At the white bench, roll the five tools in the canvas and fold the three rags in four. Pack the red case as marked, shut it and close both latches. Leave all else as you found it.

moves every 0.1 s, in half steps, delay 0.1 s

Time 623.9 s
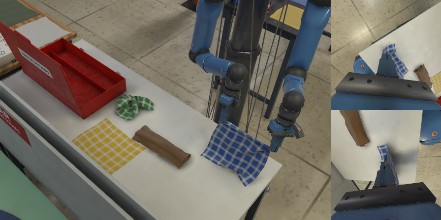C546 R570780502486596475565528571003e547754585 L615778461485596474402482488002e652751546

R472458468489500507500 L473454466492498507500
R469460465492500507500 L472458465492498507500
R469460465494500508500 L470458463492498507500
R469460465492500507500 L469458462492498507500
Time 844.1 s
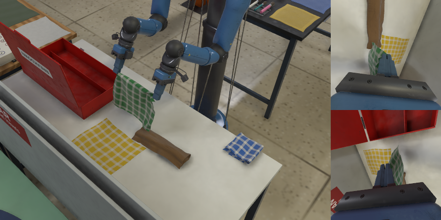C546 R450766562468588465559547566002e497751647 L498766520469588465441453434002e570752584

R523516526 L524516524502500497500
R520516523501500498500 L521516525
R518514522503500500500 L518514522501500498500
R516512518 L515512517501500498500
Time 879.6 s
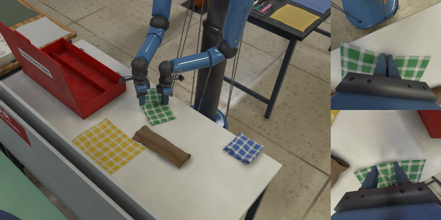C546 R477814564500600500473500596045e499749640 L508826573500600500527500404009e583755598

hold
hold
hold
hold
L503506500501500498490
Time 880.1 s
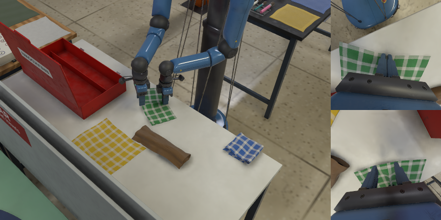C546 R477814564500600500473500596045e499749640 L508826573500600500527500404006e583755598

hold
hold
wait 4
L500500500498500506500
L502498501496500512500
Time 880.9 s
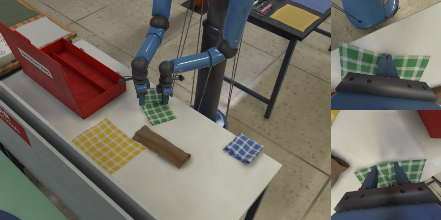C546 R477814564500600500473500596045e499749640 L508826573500600500527500404004e583755598

L502494501495500516500
L502488501494500521500
L502484501493500522500
L502484501494500521500
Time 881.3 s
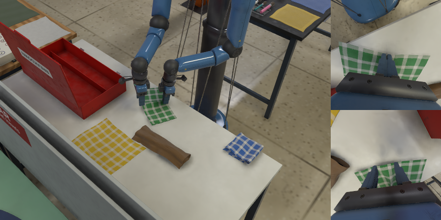C546 R477814564500600500473500596045e499749640 L508825573488599496527500404004e591755601

L502488501496500517500
L500492500497500513500
hold
L501498498499500502500
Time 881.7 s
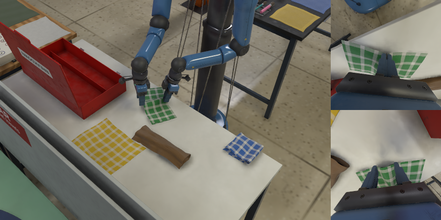C546 R477814564500600500473500596045e499749640 L509822574475596493527500404004e598754603

hold
L500500500
hold
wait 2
R509506502500502500500
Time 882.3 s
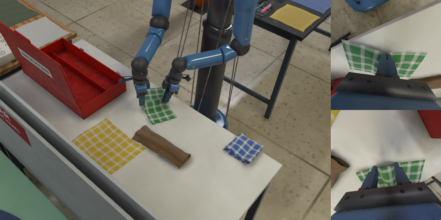C546 R477814564500600500473500596045e499749640 L509822573474596492527500404004e599754604

R516514505500502500497
R527520508
R531526509
R522532507
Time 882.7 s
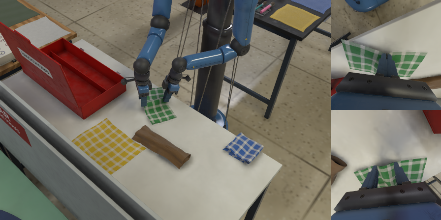C546 R480817565500600500473500596042e500749642 L509822573474596492527500404004e599754603

R512536504
R506532502
R503522500
hold
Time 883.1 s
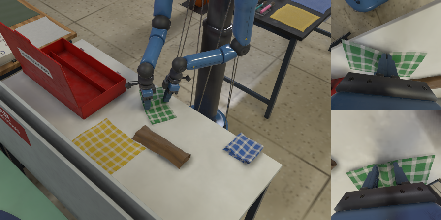C546 R484824566500600500473500596042e501750642 L509822574474596492527500404004e599754604

R500502500
hold
hold
hold
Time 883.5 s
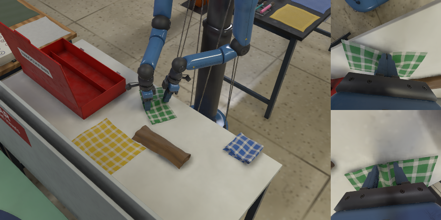C546 R484826566500600500473500596042e501750642 L509822573474596492527500404004e599754604

hold
R500502500
R502504501
hold
R500504500500500500492
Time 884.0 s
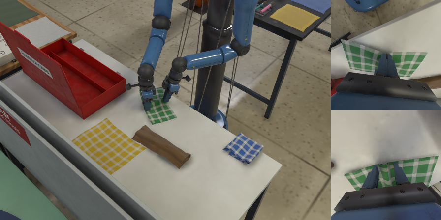C546 R484826566500600500473500596042e501750642 L509822574474596492527500404004e599754604

hold
R499504502500500500491
hold
hold
R502504501500500500503
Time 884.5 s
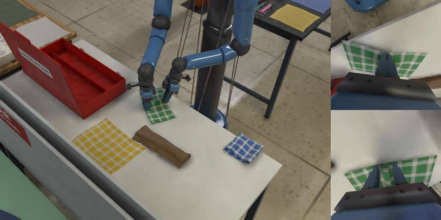C546 R484826566500600500473500596034e501750642 L509822574474596492527500404004e599754604

R502506501500500500497
hold
hold
hold
hold
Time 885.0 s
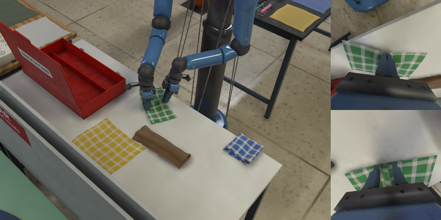C546 R484826566499600500473500596036e501750642 L509822574474596492527499404004e599754604

hold
R500506503500500500493
hold
R499506502501500498495
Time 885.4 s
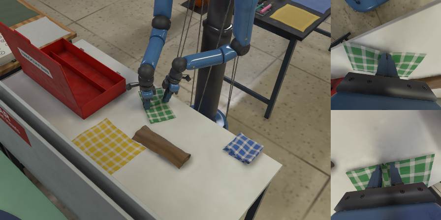C546 R484826566499600500473500596024e501750642 L509822574474596492527500404004e599754604

hold
R500506500500500500494
hold
R502506501500500500494
